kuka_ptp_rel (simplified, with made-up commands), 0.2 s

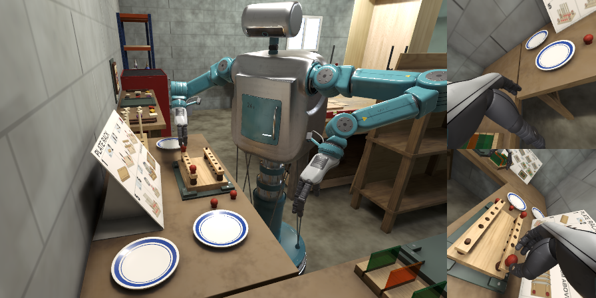R joints 35 59 -32 134 64 -70 7, 396 -193 126, 0 0 -100, 65 76 0, 29, tips 15 25 124, 24 69 125, 6 69 125. L joints 34 94 -48 134 43 -48 61, 401 369 105, 0 0 -100, -100 0 0, 96, tips 15 12 123, 21 -106 124, 4 -106 125. Torso joints 288. Base. Camera 1000 613 516, -67 -63 -39, -69 72 1

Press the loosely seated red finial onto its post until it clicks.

R: PTP_REL {A1 -0.03, A2 0.08, A3 0.01, A4 0.03, A5 0.03, A6 0.07, A7 0.00}
R: GRIP(24.3)
R: SET_thumb({thumb_x 0.2, thumb_y 3.8, thumb_z 0.0})
R: SET_index({index_x 0.0, index_y -3.0, index_z 0.0})
R: SET_middle({middle_x 0.0, middle_y -3.1, middle_z 0.0})
L: PTP_REL {A1 0.01, A2 0.02, A3 0.00, A4 0.06, A5 -0.03, A6 -0.03, A7 0.05}
